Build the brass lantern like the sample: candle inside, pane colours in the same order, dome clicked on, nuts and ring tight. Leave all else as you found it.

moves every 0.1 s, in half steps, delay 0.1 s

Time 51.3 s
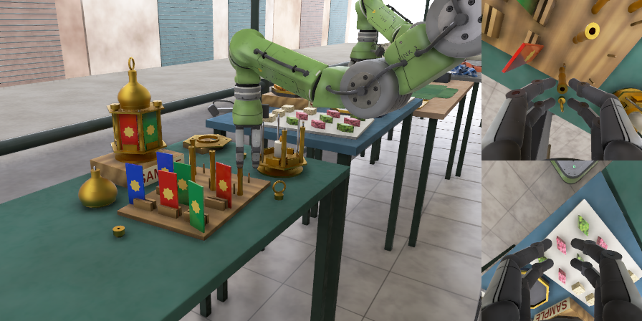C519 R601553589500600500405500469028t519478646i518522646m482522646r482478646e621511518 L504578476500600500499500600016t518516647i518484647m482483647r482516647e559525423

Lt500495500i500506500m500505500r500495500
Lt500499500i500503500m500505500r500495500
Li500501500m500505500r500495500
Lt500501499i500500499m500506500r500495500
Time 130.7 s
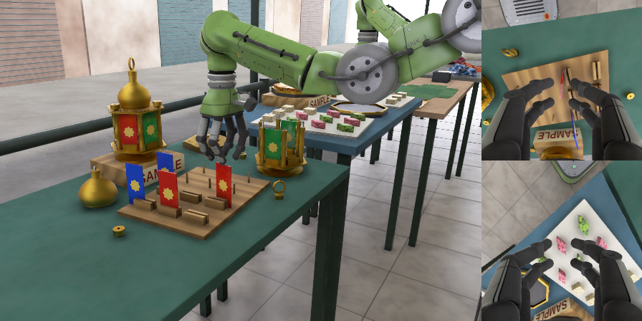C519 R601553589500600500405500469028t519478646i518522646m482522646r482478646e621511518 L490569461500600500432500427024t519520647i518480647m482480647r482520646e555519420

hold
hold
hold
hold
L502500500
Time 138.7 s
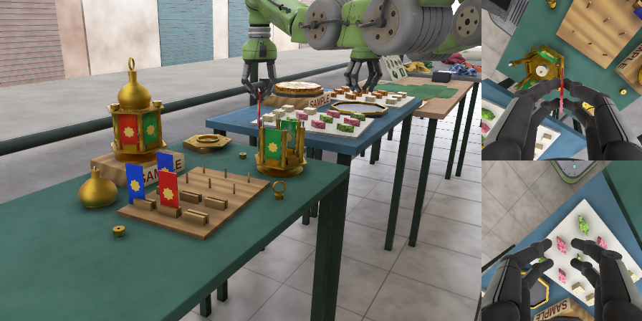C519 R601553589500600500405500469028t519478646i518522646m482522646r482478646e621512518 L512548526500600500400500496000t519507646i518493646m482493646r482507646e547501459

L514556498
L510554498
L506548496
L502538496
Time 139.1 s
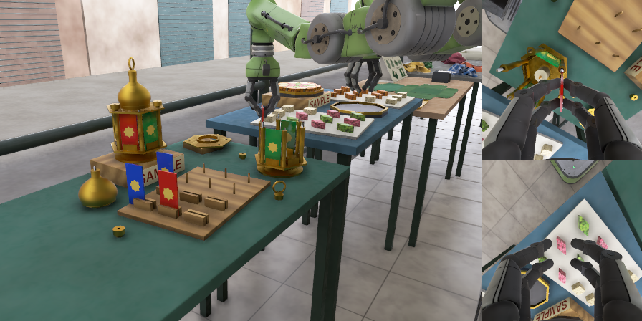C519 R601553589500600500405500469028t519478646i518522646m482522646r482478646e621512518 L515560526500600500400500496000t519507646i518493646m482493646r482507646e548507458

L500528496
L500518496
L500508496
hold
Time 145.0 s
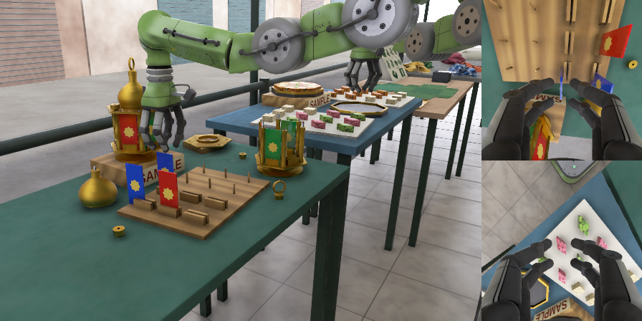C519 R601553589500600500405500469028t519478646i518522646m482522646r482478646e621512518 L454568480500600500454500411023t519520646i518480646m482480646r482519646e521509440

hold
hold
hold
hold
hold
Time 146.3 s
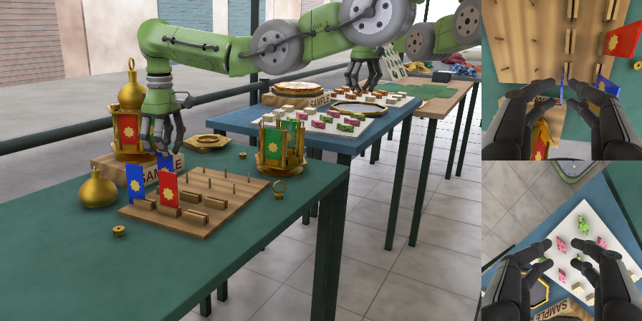C519 R601553589500600500405500469028t519478646i518522646m482522646r482478646e621512518 L454574480500600500455500411017t519516646i518483646m482483646r482516646e520510440

L502520498t500491496i500513495m500514495r500487495
L502512498t500499500i500502500m500502500r500498500
L502504498t500493497i500510496m500510496r500490496
Lt500505503i500494503m500494503r500506503
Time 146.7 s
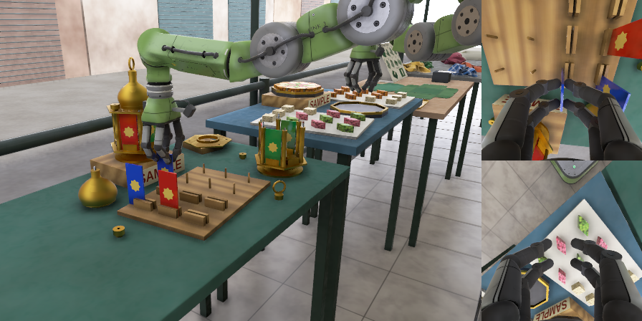C519 R601553589500600500405500469028t519478646i518522646m482522646r482478646e621512518 L453578480500600500455500411005t519511645i518490644m482490644r482510644e520511441

Lt500504502
Li500492503m500493503r500508503
Li500497501r500503501
Lt500497500i500502500m500503500r500498500
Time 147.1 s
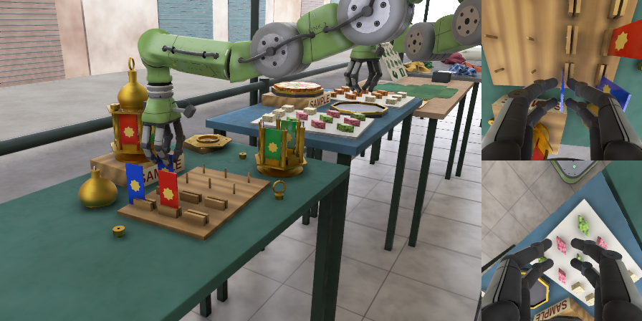C519 R601553589500600500405500469028t519478646i518522646m482522646r482478646e621512518 L454578480500600500455500411013t519515647i518485646m482485647r482515647e520511440

Lt500495500i500505500m500505500r500495500
Lt500495500m500506500
Lt500495500i500504500m500505500r500495500
Lt500495500i500505500m500506500r500495500
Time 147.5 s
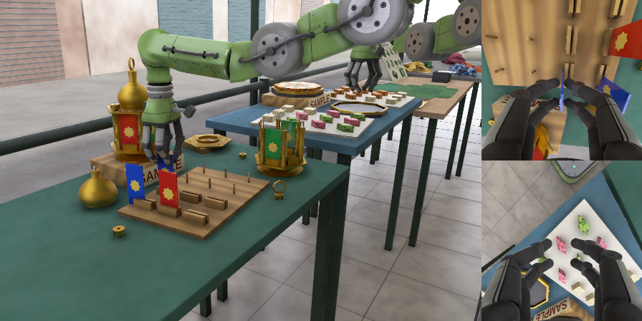C519 R601553589500600500405500469028t519478646i518522646m482522646r482478646e621512518 L454578480500600500455500411005t519510647i518489646m482490647r482511647e520511440

Lt500495500m500506500r500495500
Lt500499500i500501500m500502500r500499500
Lt500492496i500512494m500513493r500488494
Lt500484490i500524486m500524485r500476486
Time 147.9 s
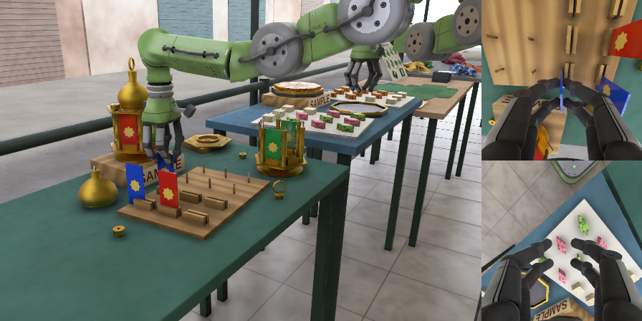C519 R601553589500600500405500469028t519478646i518522646m482522646r482478646e621512518 L454578480500600500455500411001t519508647i518490647m482492648r482509647e520511440

Lt500478487i500531480m500531479r500468480
Lm500530481r500470481
Lt500480488i500529482
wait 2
L500478498
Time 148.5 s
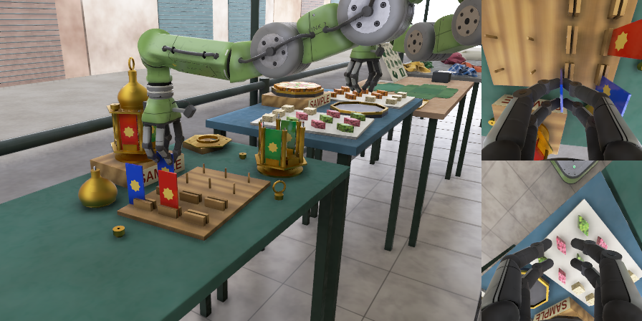C519 R601553589500600500405500469028t519478646i518522646m482522646r482478646e621512518 L454578480500600500455500411000t519506646i518492646m482494646r482507646e520511440

L500454498
L500430498
L502414498
L502400496500498500500
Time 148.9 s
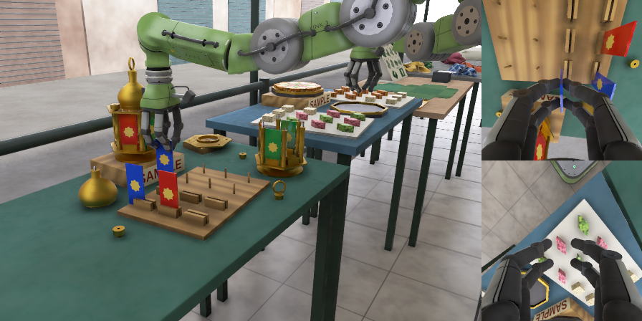C519 R601553589500600500405500469028t519478646i518522646m482522646r482478646e621512518 L453567480499600500455500411000t519506646i518492646m482494646r482507646e520509440

L508396498500494500500
L532410510500482498500
L560432522500470498500
L584458530500462498500
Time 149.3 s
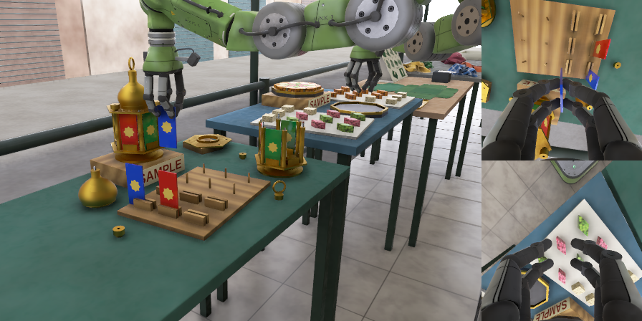C519 R601553589500600500405500469028t519478646i518522646m482522646r482478646e621512518 L458548482499600501464500407000t519506646i518492646m482494646r482507646e521503441

L598476536498460498500
L604484538498462498500
L604486540500462498500
L604488538500462498500
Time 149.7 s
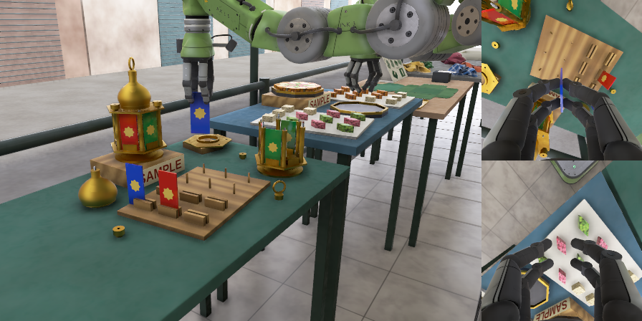C519 R601553589500600500405500469028t519478646i518522646m482522646r482478646e621512518 L478542490499600500491500400000t519506646i518492646m482494646r482507646e532505442

L602488538500462498500
L602488538500460498500
L604488538500460496500
L604490536500462496500
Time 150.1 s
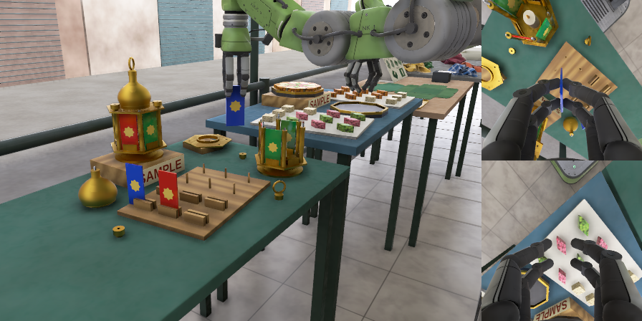C519 R601553589500600500405500469028t519478646i518522646m482522646r482478646e621512518 L499540498499600500519501402000t519506646i518492646m482494646r482507646e544506442

L602492536500462498500
L600494536500464498500
L598496534500466498500
L590498530500474498500
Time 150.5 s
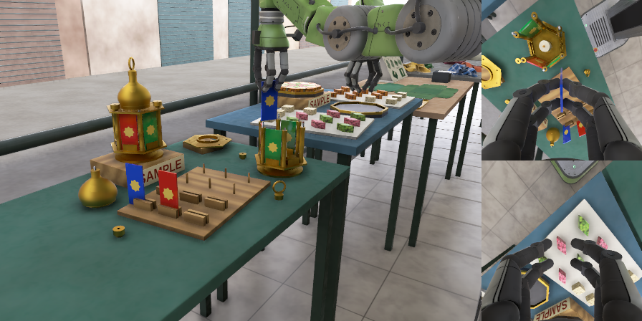C519 R601553589500600500405500469028t519478646i518522646m482522646r482478646e621512518 L520538507499600500545501411000t519506646i518492646m482494646r482507646e554504443

L578500528500484500500
L558510520
L540520512500498498500
L522526504
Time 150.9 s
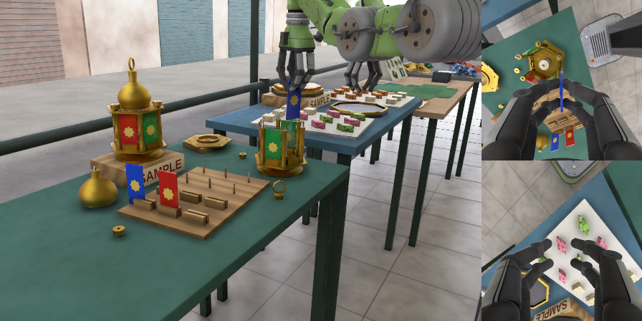C519 R601553589500600500405500469028t519478646i518522646m482522646r482478646e621512518 L535540513499600500554500416000t519506646i518492646m482494646r482507646e560505445

L508524500
L500516498
L498508496
L500504496
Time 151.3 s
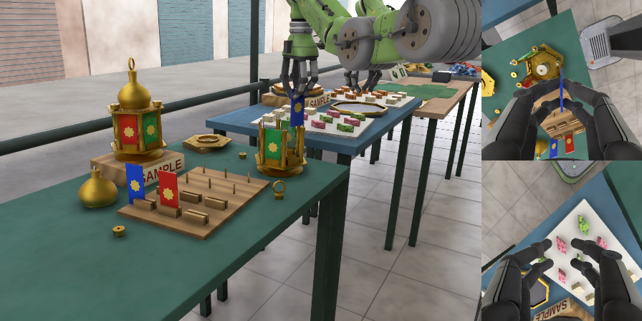C519 R601553589500600500405500469028t519478646i518522646m482522646r482478646e621512518 L537544513500600500554500416000t519506646i518492646m482494646r482507646e561509445

hold
hold
hold
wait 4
L500512498500506500500
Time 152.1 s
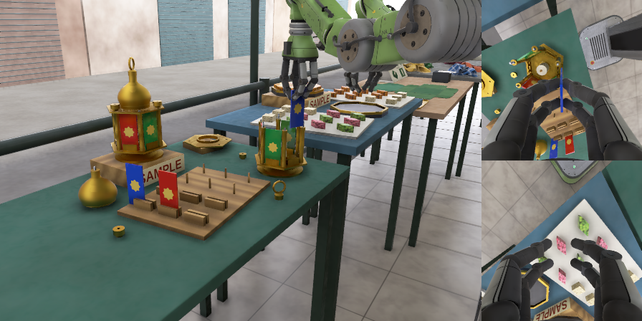C519 R601553589500600500405500469028t519478646i518522646m482522646r482478646e621512518 L537545513500600500554500416000t519506646i518492646m482494646r482507646e561510445

L500526500500510500500e500512500
L496540506e500514498
Re500498502 L494550508e498522502
L494554506
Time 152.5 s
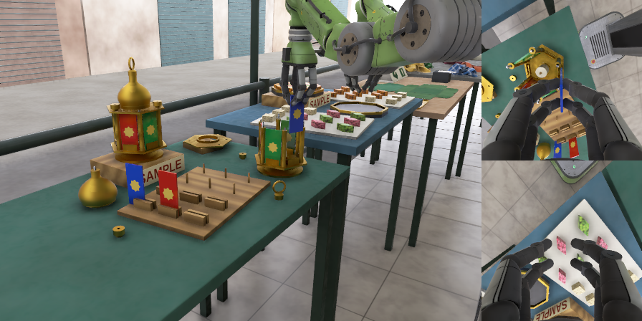C519 R601553589500600500405500469028t519478646i518522646m482522646r482478646e621512518 L537550514500600500550500413000t519506646i518492646m482494646r482507646e561512445

L496554504
L498546502
L500540498
L500526496
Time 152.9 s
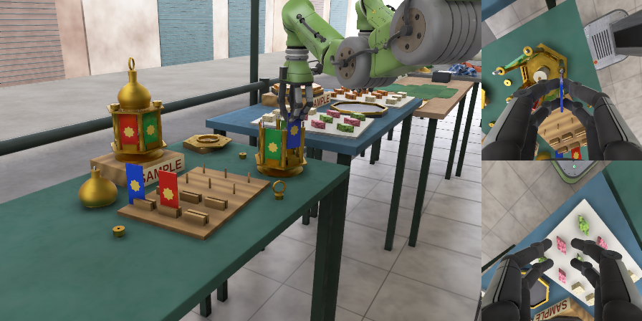C519 R601553589500600500405500469028t519478646i518522646m482522646r482478646e621511518 L536561516500600499550499414000t519506646i518492646m482494646r482507646e560518445

L500518496
hold
hold
hold
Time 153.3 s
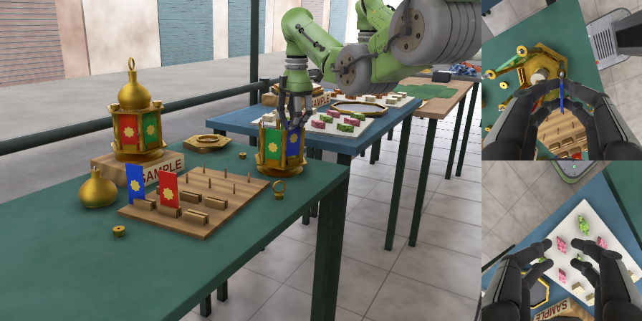C519 R601553589500600500405500469028t519478646i518522646m482522646r482478646e621511518 L536566516500600500550500414000t519506646i518492646m482494646r482507646e560520445

hold
L502500496
L502502496
L502504496
L500506498
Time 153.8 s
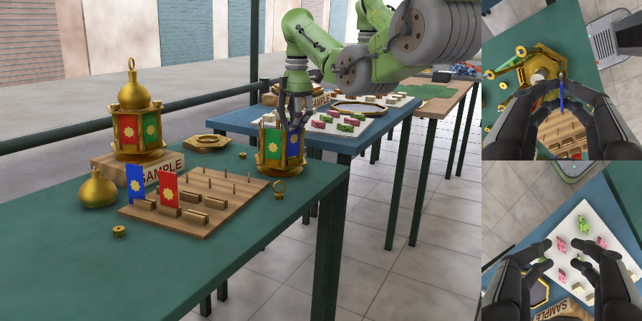C519 R601553589500600500405500469028t519478646i518522646m482522646r482478646e621511518 L536566516500600500550500414000t519506646i518492646m482494646r482507646e561521444

L500510498
L500510498
L502510498
L502510496
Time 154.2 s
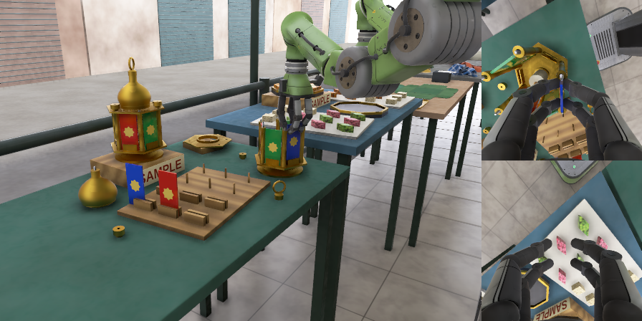C519 R601553589500600500405500469028t519478646i518522646m482522646r482478646e621511518 L536569516500600500550500414000t519506646i518492646m482494646r482507646e561522444

L500510496
L500510496
L500510498
L500510498
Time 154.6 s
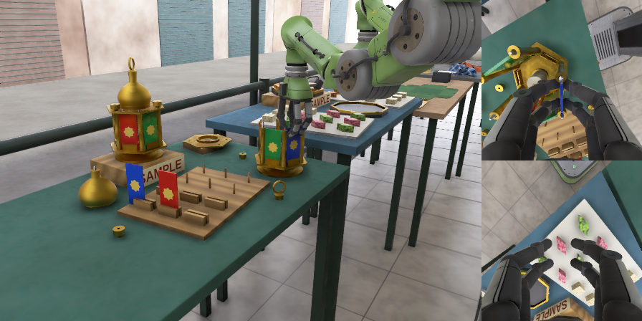C519 R601553589500600500405500469028t519478646i518522646m482522646r482478646e621511518 L536571516500600500550500414000t519506646i518492646m482494646r482507646e561523444

hold
hold
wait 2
L502500496t500490495i500516492m500516492r500484492
Lt500499500i500501500m500501500r500499500
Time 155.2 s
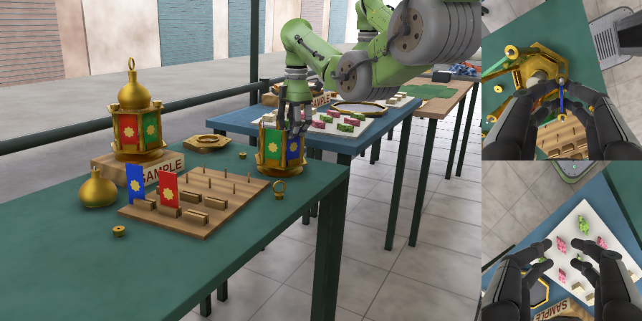C519 R601553589500600500405500469028t519478646i518522646m482522646r482478646e621511518 L536572516500600500550500414000t519506646i518492646m482494646r482507646e561523444

L500500498t500501500i500499500m500499500r500501500
L500498498t500501500i500499500m500499500r500501500
Lt500502499i500499499m500499499r500501499
L500496498t500502499i500498499m500498499r500502499
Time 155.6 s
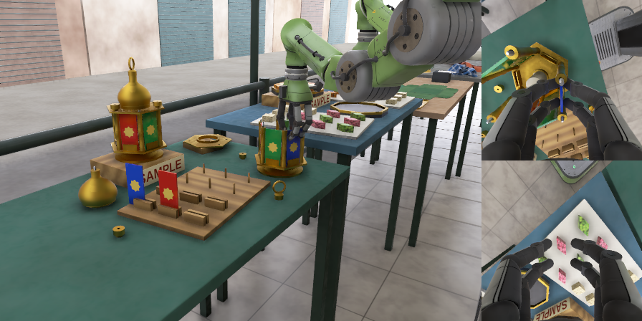C519 R601553589500600500405500469028t519478646i518522646m482522646r482478646e621511518 L536572516500600500550500413002t519508646i518490646m482492647r482510646e561523444

L500494498t500510500i500491500m500490500r500509500
L500488498t500511500i500489500m500488500r500511500
L500470496t500509501i500492501m500491501r500508501
L500448496
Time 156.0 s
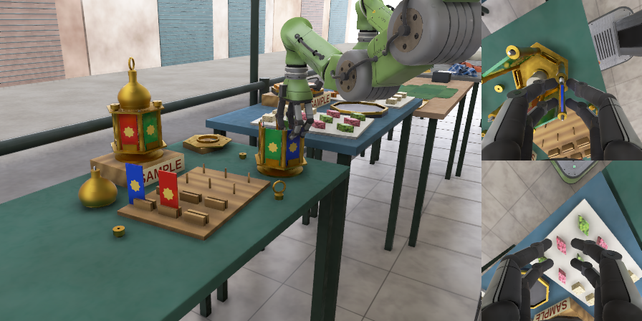C519 R601553589500600500405500469028t519478646i518522646m482522646r482478646e621511518 L536571516500600500550500414016t519516646i518484646m482485646r482516646e561523444

L490430490500502500500
L474424480500504500500
L446448464500514500500e482464490
L420482448500522500500
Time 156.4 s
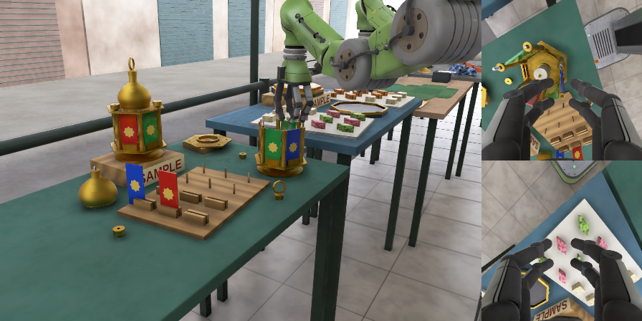C519 R601553589500600500405500469028t519478646i518522646m482522646r482478646e621511518 L533558514500600500549500413024t519520647i518480646m482480647r482520647e559517444

L406500442500528500500
L404506440500528500500
L404504440500528502500
L406506440500528502500
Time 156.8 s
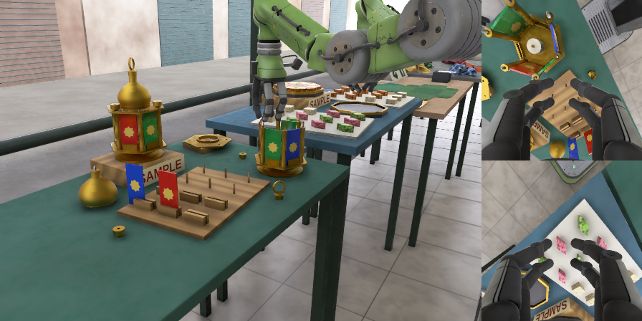C519 R601553589500600500405500469028t519478646i518522646m482522646r482478646e621511518 L515556503501600501532500405024t519520647i518480646m482480647r482520647e554514439

L406506440500528502500
L406504440500528502500
L406504440500528502500
L406506440500528502500
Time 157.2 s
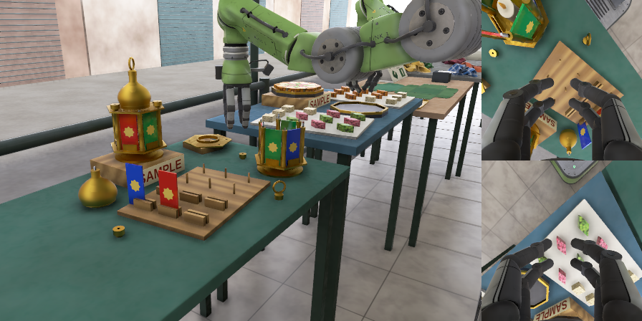C519 R601553589500600500405500469028t519478646i518522646m482522646r482478646e621511518 L494557490500600501512501401024t519520647i518480646m482480647r482520647e547513436

L404506440500528502500
L406506440500528502500
L406504440500528502500
L406504440500528502500
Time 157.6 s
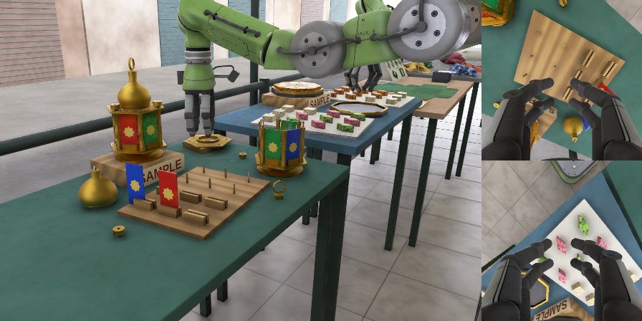C519 R601553589500600500405500469028t519478646i518522646m482522646r482478646e621511518 L474559478501600501491501400024t519520647i518480646m482480647r482520647e536510434

L408504442500528502500
L412504446500526502500
L420504450500524502500
L432508456500520502500
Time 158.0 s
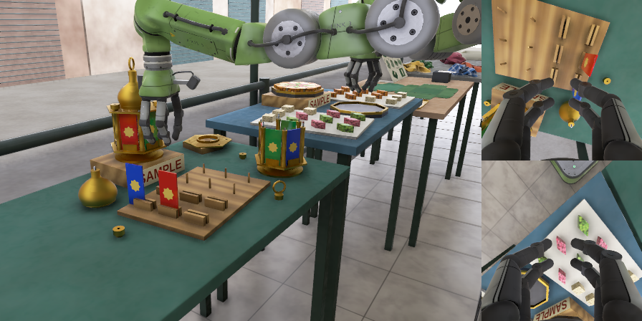C519 R601553589500600500405500469028t519478646i518522646m482522646r482478646e621511518 L454560466501600501471501404024t519520647i518480646m482480647r482520647e523505432

L450520466500512502500
L466528476
L482530488
L494524496
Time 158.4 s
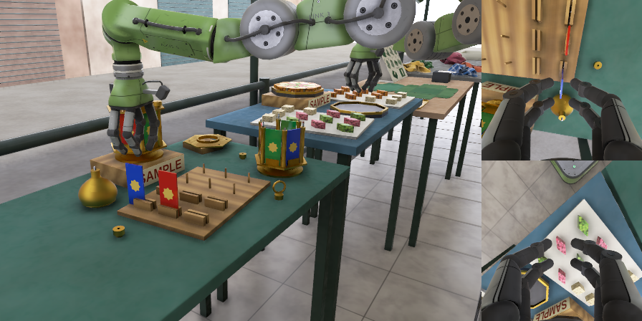C519 R601553589500600500405500469028t519478646i518522646m482522646r482478646e621511518 L442565458501600500461501408024t519520647i518480646m482480647r482520647e514502431

L500516498
L500508498
L502504498500500502500
hold
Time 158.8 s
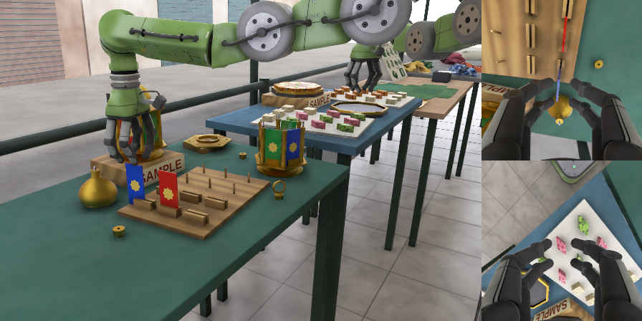C519 R601553589500600500405500469028t519478646i518522646m482522646r482478646e621511518 L441569458501600500462500408024t519520647i518480646m482480647r482520647e513503431

hold
hold
hold
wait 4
L500498506500506500500
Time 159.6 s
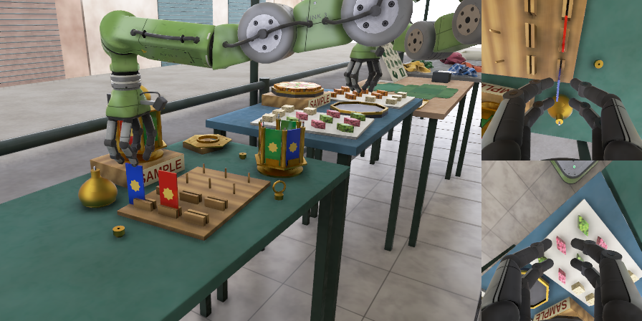C519 R601553589500600500405500469028t519478646i518522646m482522646r482478646e621511518 L441569458500600500462500408024t519520647i518480646m482480647r482520647e514503431

L496498512500512500500
L496496512500510500500
L498496506500506500500
L500498502
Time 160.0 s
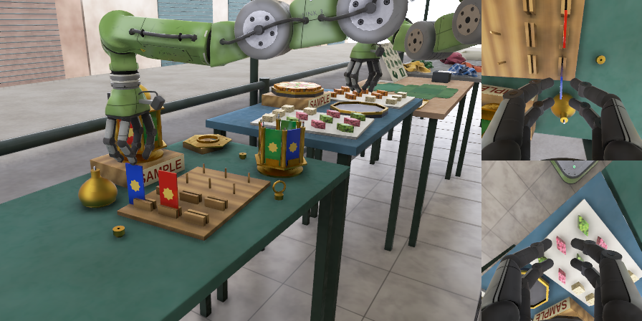C519 R601553589500600500405500469028t519478646i518522646m482522646r482478646e621511518 L440569460500600500456500410024t519520647i518480646m482480647r482520647e513502432

L502498500
hold
hold
hold
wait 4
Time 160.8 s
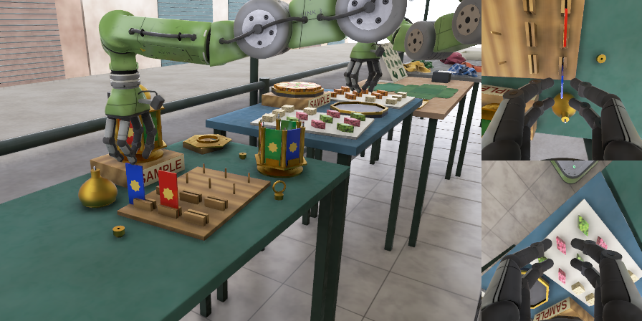C519 R601553589500600500405500469028t519478646i518522646m482522646r482478646e621511518 L440569460500600500455500411024t519520647i518480646m482480647r482520647e512502432

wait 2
Re498502502 L502518498500502500500t500495500i500505500m500505500r500495500e496492502
L502536498e496500502
L502538498e496506502
L502530498t500494498i500508497m500509497r500491497e498508500
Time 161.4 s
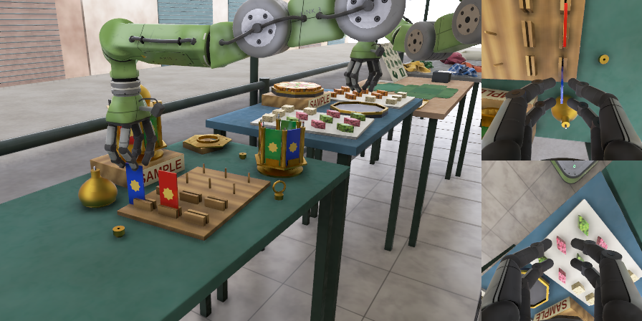C519 R601553589500600500405500469028t519478646i518522646m482522646r482478646e621511518 L440574460500600500455500411016t519516647i518483646m482484647r482516647e512501432

L500518498t500499500i500501500m500501500r500499500
L502512498m500499500
hold
hold
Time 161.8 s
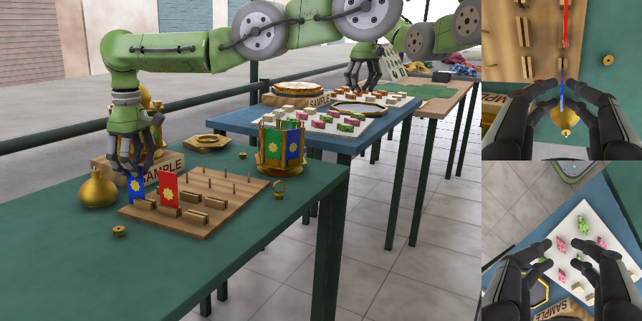C519 R601553589500600500405500469028t519478646i518522646m482522646r482478646e621511518 L440578460500600500455500411012t519514646i518486646m482486646r482514646e511503433

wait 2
Lt500495500i500504500m500505500r500495500
hold
Lt500495500i500505500m500505500r500495500
Lt500495500i500505500m500505500r500495500
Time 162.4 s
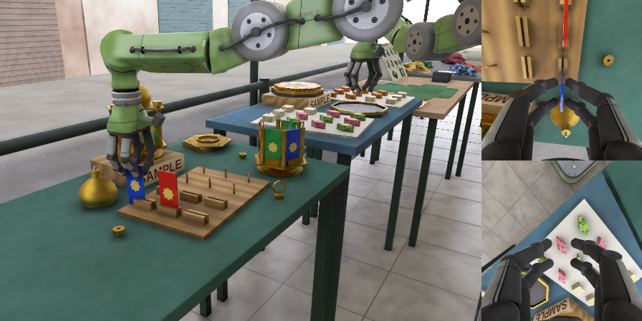C519 R601553589500600500405500469028t519478646i518522646m482522646r482478646e621511518 L440578460500600500455500411007t519511647i518488646m482488647r482512647e511503433

Lt500495500i500505500m500505500r500495500
Lt500498500i500505500m500505500r500495500
Lt500495498i500507497m500508497r500493497
Lt500487493i500519490m500519490r500481490
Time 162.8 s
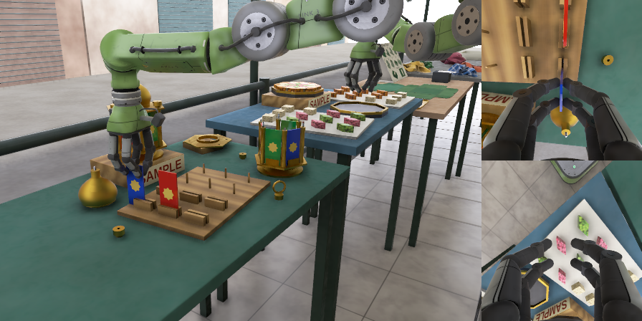C519 R601553589500600500405500469028t519478646i518522646m482522646r482478646e621511518 L440578460500600500455500411001t519508647i518491647m482491648r482508648e511503433

Lt500479488i500529482m500529481r500471481
Lt500478487i500530481m500530480r500469480
L502498498
Lt500480488r500471481
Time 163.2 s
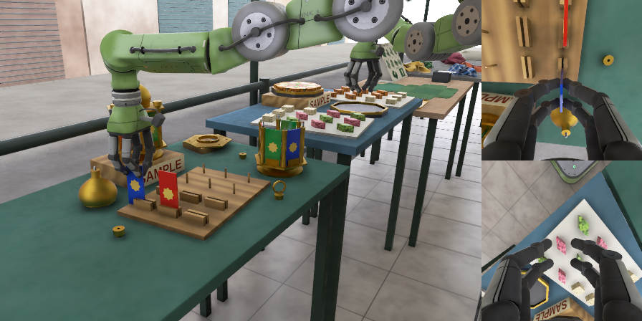C519 R601553589500600500405500469028t519478646i518522646m482522646r482478646e621511518 L440578460500600500455500411000t519506646i518493646m482493646r482507646e511503433

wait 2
L502478498
L502454498
L502432498
L504416498
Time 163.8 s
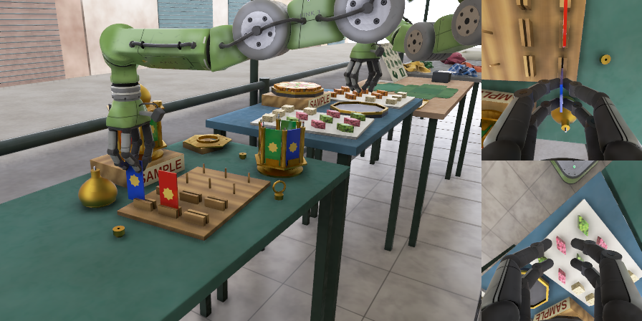C519 R601553589500600500405500469028t519478646i518522646m482522646r482478646e621511518 L440573460500600500455500411000t519506646i518493646m482493646r482507646e512502432

L502402498
L506396502500498500500
L524410520500490500500
Re498502502 L546432544500482498500e522474520
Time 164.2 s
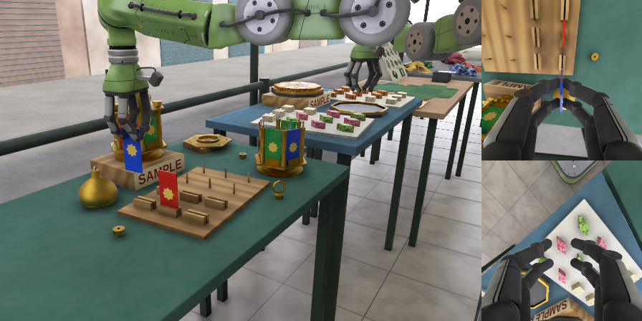C519 R601553589500600500405500469028t519478646i518522646m482522646r482478646e621511518 L440554460499600500455500411000t519506646i518493646m482493646r482507646e513495432

Re498504502 L566460564500474498500e534490526
L576478574500470498500
L580490576498468498500
L578488576500468498500
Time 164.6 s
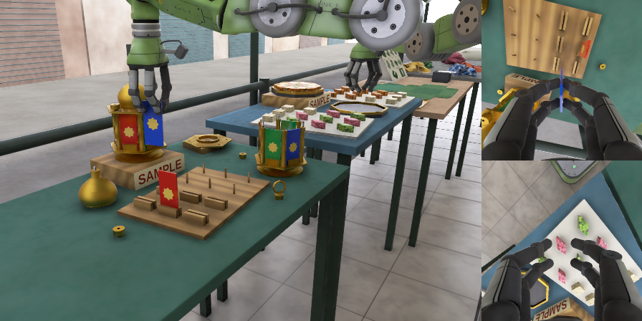C519 R601553589500600500405500469028t519478646i518522646m482522646r482478646e621512518 L452544472499600500471500404000t519506646i518493646m482493646r482507646e521494436

L578490576500468498500
L580490576500468498500
L578488574500468500500
L578488574500468500500
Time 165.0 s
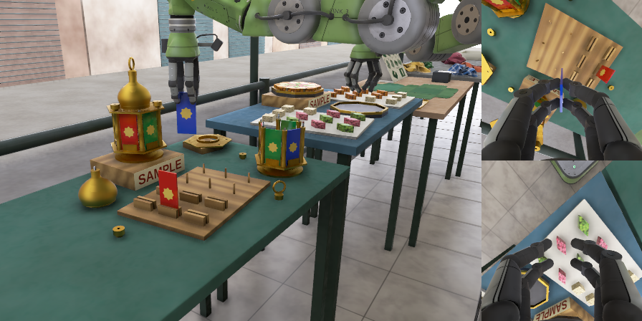C519 R601553589500600500405500469028t519478646i518522646m482522646r482478646e621512518 L469542489500600500495500400000t519506646i518493646m482493646r482507646e529497443

L578490576500468498500
L578490576502468498500
Re498502502 L578490574502468500500e528498538
L578490574500466500500
